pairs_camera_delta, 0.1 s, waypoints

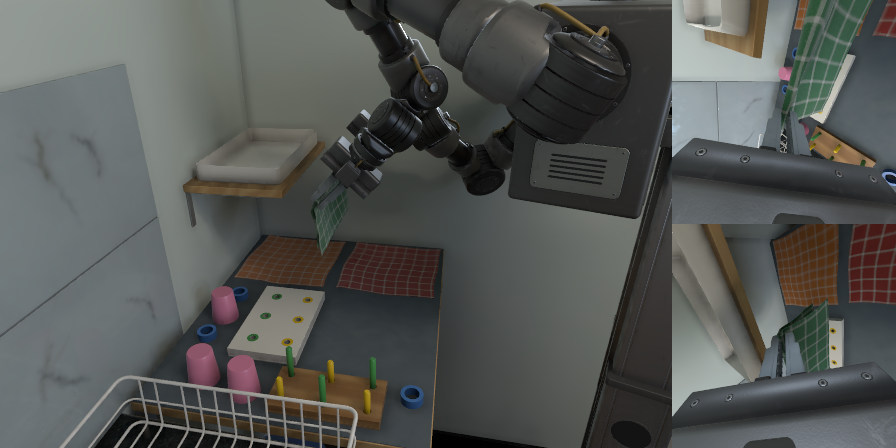R 20 -142 1134, -65 60 47, 73 67 14, 7. L -31 -48 947, -65 60 47, 73 67 14, 9. Base. Camera 1531, -3 -90 -44

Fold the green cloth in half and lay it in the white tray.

R: position x=-27 y=-85 z=-5 rotation rx=+1.8 ry=-3.2 rz=+6.4 grip=-2 | L: position x=-26 y=-84 z=-6 rotation rx=+0.9 ry=-1.7 rz=+3.5 grip=-4 | base forward=+0 left=+0 turn_left=+0.0
